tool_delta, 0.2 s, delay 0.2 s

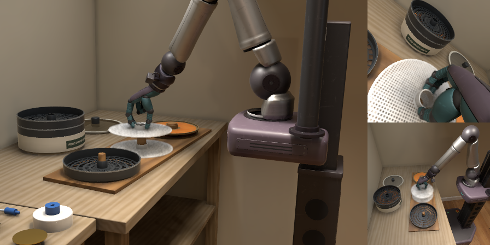R -135 389 1559, 1 100 -1, -90 1 43, 31, tips 15 21 124, 24 67 125, 6 67 126, -10 41 58, -21 40 52. Base. Camera 1344, 1 24 97, 100 -2 0

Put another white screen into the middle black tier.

R505523469499499499485t501517497i499493498m500491497r500501499l500501499 B500500500
